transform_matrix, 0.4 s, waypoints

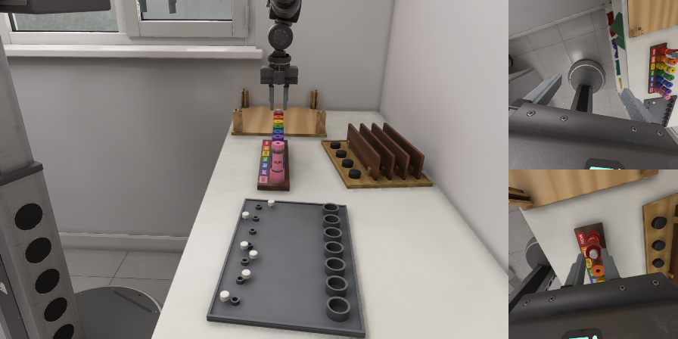R 562 -361 141, 0 -1 -100, 48 -88 0, 29. L 457 10 418, 0 0 -100, 0 -100 0, 110. Camera -478 -911 473, 77 47 -42, 52 -85 0
right matrix: 0.878 0.479 -0.002 0.562 0.479 -0.878 -0.005 -0.361 -0.004 0.003 -1.000 0.141; gripper: 0.029
left matrix: 1.000 0.000 0.000 0.457 0.000 -1.000 0.000 0.010 0.000 0.000 -1.000 0.418; gripper: 0.110

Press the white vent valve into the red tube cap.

right matrix: 0.882 0.471 -0.001 0.563 0.471 -0.882 -0.004 -0.362 -0.003 0.004 -1.000 0.149
left matrix: 1.000 0.001 0.000 0.457 0.001 -1.000 0.001 0.010 0.000 -0.001 -1.000 0.417
